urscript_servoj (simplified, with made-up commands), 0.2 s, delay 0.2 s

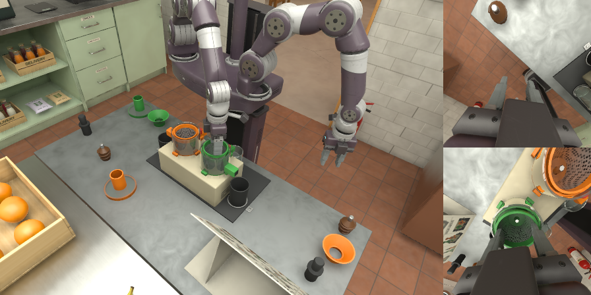R joints -62 34 29 79 0 38 100, 265 201 223, -1 -1 -100, -62 -78 1, 59. L joints 98 23 36 103 1 18 -64, 13 526 197, 0 1 -100, 58 -82 0, 42. Torso joints 825. Base. Camera 813 687 903, -56 -47 -68, -67 74 4
right: servoj([-1.0818, 0.5931, 0.5143, 1.3714, 0.0071, 0.6696, 1.7448])
right: rq_move(95)
left: servoj([1.7119, 0.4009, 0.6214, 1.7908, 0.0162, 0.3189, -1.1142])
left: rq_move(142)
set_torso([0.825])
set_base([0.000, 0.000, 0.0000])

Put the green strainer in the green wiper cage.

right: servoj([-1.0828, 0.6154, 0.5222, 1.3608, -0.0006, 0.6486, 1.7515])
right: rq_move(78)
left: servoj([1.7114, 0.4008, 0.6215, 1.7909, 0.0156, 0.3189, -1.1131])
